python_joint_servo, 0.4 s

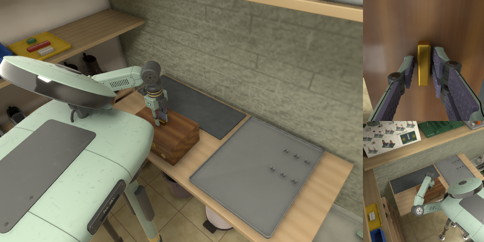R joints -74 108 54 133 52 101 -143, 499 0 128, 0 1 -100, 96 -27 0, 26. Torso joints 593. Base. Camera -162 -470 864, 64 35 -69, 41 -91 -8
arm.servo_j([-1.288, 1.892, 0.951, 2.318, 0.907, 1.769, -2.494])
arm.gripper.move(0.026)
torso.move(0.593)
base.move(0.000, 0.000, 0.000)

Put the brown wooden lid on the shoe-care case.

arm.servo_j([-1.306, 1.956, 0.829, 2.239, 0.787, 1.840, -2.488])
